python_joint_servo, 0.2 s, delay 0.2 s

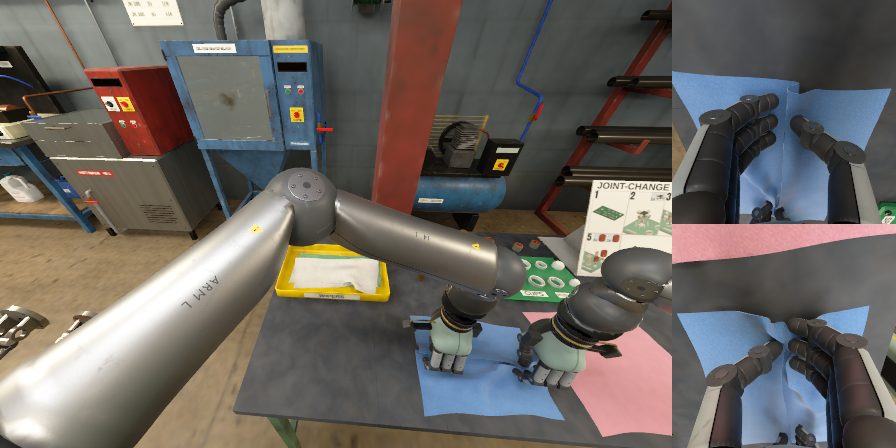R joints 125 76 -134 125 -78 1 -42, 384 -396 5, 0 0 -100, -100 3 0, 5, tips 0 -11 144, 23 13 146, 0 12 146, -23 11 146. L joints 104 -22 -108 80 -68 18 12, 391 -201 6, -2 0 -100, 100 -3 -2, 12, tips 0 15 145, 23 -14 146, 0 -14 147, -23 -15 146. Torso joints 653. Base. Head 6 37. Camera 140 5 561, 79 8 -61, 10 -100 0
right.servo_j([2.189, 1.330, -2.346, 2.187, -1.353, 0.015, -0.738])
right.gripper.move(0.005)
right.move_thumb(0.000, -0.011, 0.144)
right.move_index(0.023, 0.013, 0.146)
right.move_middle(0.000, 0.012, 0.146)
right.move_ring(-0.023, 0.011, 0.146)
left.servo_j([1.822, -0.389, -1.890, 1.399, -1.189, 0.311, 0.214])
left.gripper.move(0.012)
left.move_thumb(0.000, 0.015, 0.145)
left.move_index(0.023, -0.014, 0.146)
left.move_middle(0.000, -0.014, 0.147)
left.move_ring(-0.023, -0.015, 0.146)
torso.move(0.653)
base.move(0.000, 0.000, 0.000)
head.move(0.098, 0.650)

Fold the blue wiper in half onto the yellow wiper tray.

right.servo_j([2.183, 1.327, -2.347, 2.181, -1.344, 0.012, -0.741])
right.gripper.move(0.053)
right.move_thumb(0.000, -0.041, 0.146)
right.move_index(0.023, 0.041, 0.148)
right.move_middle(0.000, 0.038, 0.149)
right.move_ring(-0.023, 0.038, 0.148)
left.servo_j([1.821, -0.392, -1.895, 1.384, -1.188, 0.317, 0.202])
left.gripper.move(0.032)
left.move_thumb(0.000, 0.030, 0.145)
left.move_index(0.023, -0.024, 0.146)
left.move_middle(0.000, -0.025, 0.147)
left.move_ring(-0.023, -0.024, 0.146)
